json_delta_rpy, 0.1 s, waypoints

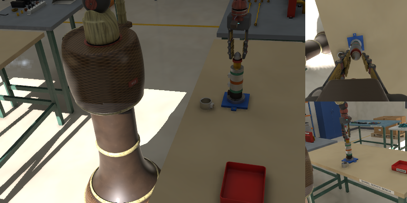R 587 292 253, 0 0 -100, 95 31 0, 40. Base. Camera 1309 -980 978, -59 59 -55, 74 66 -9

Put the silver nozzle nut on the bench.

{"arm": {"position": {"x": 0.5, "y": -0.2, "z": -0.8}, "rotation": {"roll": 0.4, "pitch": 0.1, "yaw": -36.4}, "grip": 0.15}, "base": {"forward": 0.7, "left": -0.6, "turn_left": 0.0}}
